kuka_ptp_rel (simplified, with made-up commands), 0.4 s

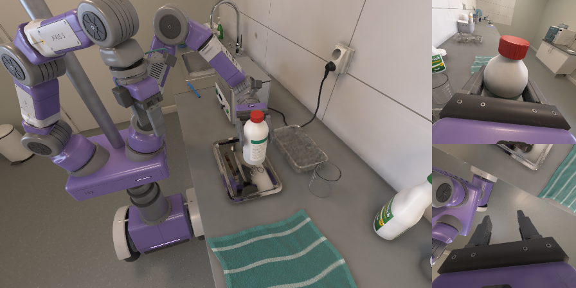R joints -74 47 -25 52 7 100 110, 281 225 304, 0 0 -100, 83 56 0, 56. L joints 89 4 13 119 80 78 38, 316 489 202, 96 -21 -18, -22 -98 0, 72. Torso joints 196. Camera 696 304 598, -70 12 -70, 25 96 -8

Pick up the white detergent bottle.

R: PTP_REL {A1 -3.54, A2 3.62, A3 -1.31, A4 -3.26, A5 2.98, A6 0.76, A7 15.00}
L: PTP_REL {A1 4.41, A2 2.60, A3 6.50, A4 7.44, A5 -14.05, A6 4.77, A7 -9.79}
L: GRIP(63.1)
